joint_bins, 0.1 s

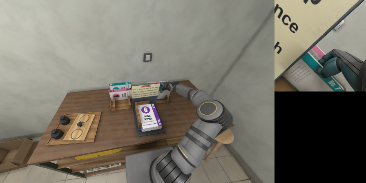R joints 66 48 57 90 -48 13 6, 621 -181 146, 28 0 -96, 96 -1 28, 0, tips 12 32 103, 18 45 105, 2 45 105. Torso joints 576. Base. Camera 22 144 695, 73 -13 -67, -17 -99 0

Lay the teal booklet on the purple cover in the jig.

131 126 135 125 131 136 125 0 128 128 128 128 127 128 128 127 128 128 128 128 128
